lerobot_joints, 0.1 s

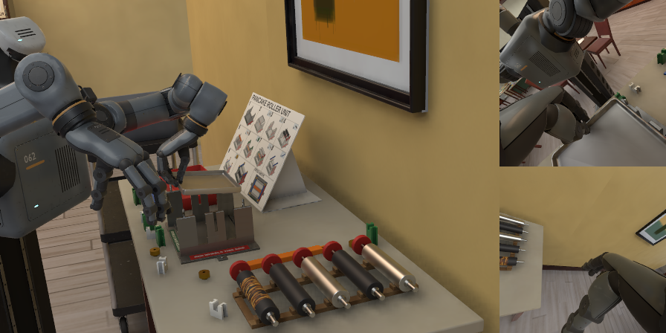R joints 74 95 -46 108 90 -79 35, 579 -352 337, 0 0 -100, 100 0 0, 96, tips 17 -13 122, 29 106 123, 6 107 125, -18 107 121. L joints 35 84 -14 133 140 -103 -81, 326 214 167, 0 -1 -100, 85 53 0, 0, tips 17 -40 123, 24 -54 125, 6 -52 123, -13 -49 121. Torso joints 609. Base. Camera 1105 -1080 666, -39 87 -31, 92 38 -8
{"right_j1.pos": 73.9, "right_j2.pos": 95.0, "right_j3.pos": -45.6, "right_j4.pos": 107.8, "right_j5.pos": 90.2, "right_j6.pos": -78.5, "right_j7.pos": 35.1, "right_grip.pos": 100, "right_thumb_x.pos": 16.8, "right_thumb_y.pos": -12.7, "right_thumb_z.pos": 121.9, "right_index_x.pos": 29.1, "right_index_y.pos": 106.0, "right_index_z.pos": 123.5, "right_middle_x.pos": 5.6, "right_middle_y.pos": 107.0, "right_middle_z.pos": 124.6, "right_ring_x.pos": -18.0, "right_ring_y.pos": 106.8, "right_ring_z.pos": 121.1, "left_j1.pos": 35.1, "left_j2.pos": 83.7, "left_j3.pos": -13.7, "left_j4.pos": 132.7, "left_j5.pos": 140.0, "left_j6.pos": -103.0, "left_j7.pos": -81.4, "left_grip.pos": 0, "left_thumb_x.pos": 16.6, "left_thumb_y.pos": -40.1, "left_thumb_z.pos": 123.0, "left_index_x.pos": 24.1, "left_index_y.pos": -53.8, "left_index_z.pos": 125.0, "left_middle_x.pos": 5.6, "left_middle_y.pos": -52.0, "left_middle_z.pos": 123.1, "left_ring_x.pos": -12.8, "left_ring_y.pos": -49.1, "left_ring_z.pos": 120.9, "t1.pos": 609.3, "forward.pos": 0.0, "left.pos": 0.0, "turn_left.pos": 0.0}

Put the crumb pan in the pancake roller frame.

{"right_j1.pos": 73.7, "right_j2.pos": 95.2, "right_j3.pos": -45.5, "right_j4.pos": 107.9, "right_j5.pos": 90.3, "right_j6.pos": -78.4, "right_j7.pos": 35.0, "right_grip.pos": 100, "right_thumb_x.pos": 16.8, "right_thumb_y.pos": -12.7, "right_thumb_z.pos": 121.9, "right_index_x.pos": 29.1, "right_index_y.pos": 105.9, "right_index_z.pos": 123.5, "right_middle_x.pos": 5.6, "right_middle_y.pos": 107.0, "right_middle_z.pos": 124.6, "right_ring_x.pos": -18.0, "right_ring_y.pos": 106.8, "right_ring_z.pos": 121.1, "left_j1.pos": 32.8, "left_j2.pos": 83.0, "left_j3.pos": -15.0, "left_j4.pos": 133.9, "left_j5.pos": 137.1, "left_j6.pos": -101.7, "left_j7.pos": -82.8, "left_grip.pos": 0, "left_thumb_x.pos": 26.1, "left_thumb_y.pos": -85.9, "left_thumb_z.pos": 91.1, "left_index_x.pos": 21.1, "left_index_y.pos": -23.0, "left_index_z.pos": 106.9, "left_middle_x.pos": 5.6, "left_middle_y.pos": -40.9, "left_middle_z.pos": 117.0, "left_ring_x.pos": -11.9, "left_ring_y.pos": -41.7, "left_ring_z.pos": 116.8, "t1.pos": 609.6, "forward.pos": 0.1, "left.pos": 0.0, "turn_left.pos": 0.0}
